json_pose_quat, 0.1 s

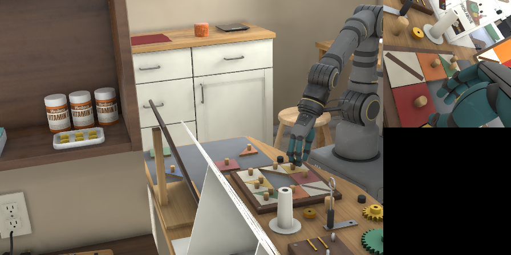R 422 183 60, 4 0 -100, 94 34 4, 22, tips 13 22 105, 20 57 106, 5 57 105. Base. Camera 1101 1042 568, -38 -85 -35, -90 43 -7
{"arm": {"position": [0.422, 0.183, 0.060], "rotation": [0.016, 0.573, 0.819, 0.011], "gripper": 0.022, "thumb": [0.013, 0.022, 0.105], "index": [0.020, 0.057, 0.106], "middle": [0.005, 0.057, 0.105]}, "base": [0.000, 0.000, 0.000]}

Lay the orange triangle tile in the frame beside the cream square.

{"arm": {"position": [0.427, 0.121, 0.064], "rotation": [0.011, 0.576, 0.817, 0.010], "gripper": 0.023, "middle": [0.005, 0.057, 0.106]}}
